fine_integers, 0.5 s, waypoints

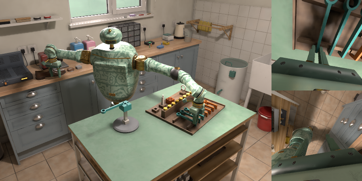R 336 -392 185, -2 0 -100, 1 -100 0, 60. L 437 707 46, 0 0 -100, -90 44 0, 12. Base. Camera 1688 721 904, -84 -28 -47, -31 95 -1
33612,-39215,18547,-31376,-224,267,5986,43655,70712,4565,-16660,26616,-32,1214,0,0,0

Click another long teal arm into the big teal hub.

33609,-39223,18544,-31373,-224,270,5986,43691,70504,6285,-16652,26606,-38,0,15,-2,1
